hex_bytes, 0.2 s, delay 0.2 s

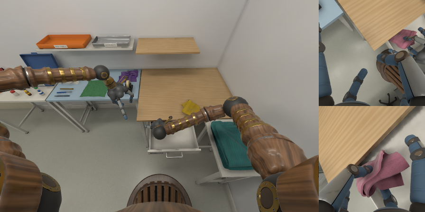R 4 864 463, 0 81 59, 0 59 -81, 8, tips 0 -10 178, 116 0 177, 0 18 179, -115 0 177. L -242 670 549, 26 97 5, 94 -26 20, 44, tips 0 32 179, 146 0 158, 0 -32 179, -146 0 157. Base. Head 0 52. Camera 1659, 0 79 61, 100 0 0

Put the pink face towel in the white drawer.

80482682B7D480B7F8FFD800800800800800800800800800800800800800800800800800800C66800800800800800800800800800800800800800800800800800
